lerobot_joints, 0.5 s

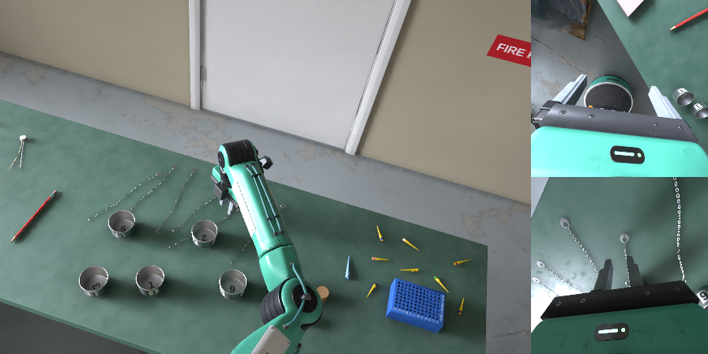R joints 60 60 -45 61 71 -96 -107, 639 -639 31, 5 5 -100, -98 -20 -6, 25. L joints 93 12 -77 72 88 -103 62, 664 8 192, 0 0 -100, 2 -100 0, 110. Torso joints 530. Camera -33 -263 1138, 51 -36 -78, -47 -88 10
{"right_j1.pos": 60.2, "right_j2.pos": 60.0, "right_j3.pos": -45.4, "right_j4.pos": 61.1, "right_j5.pos": 71.3, "right_j6.pos": -95.7, "right_j7.pos": -107.4, "right_grip.pos": 22, "left_j1.pos": 93.0, "left_j2.pos": 11.9, "left_j3.pos": -76.9, "left_j4.pos": 72.2, "left_j5.pos": 88.5, "left_j6.pos": -103.5, "left_j7.pos": 61.6, "left_grip.pos": 100, "t1.pos": 529.6}

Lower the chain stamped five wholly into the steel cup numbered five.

{"right_j1.pos": 60.2, "right_j2.pos": 60.1, "right_j3.pos": -47.1, "right_j4.pos": 61.4, "right_j5.pos": 69.2, "right_j6.pos": -97.1, "right_j7.pos": -107.9, "right_grip.pos": 22, "left_j1.pos": 93.0, "left_j2.pos": 11.9, "left_j3.pos": -76.9, "left_j4.pos": 72.2, "left_j5.pos": 88.5, "left_j6.pos": -103.5, "left_j7.pos": 61.6, "left_grip.pos": 100, "t1.pos": 529.6}
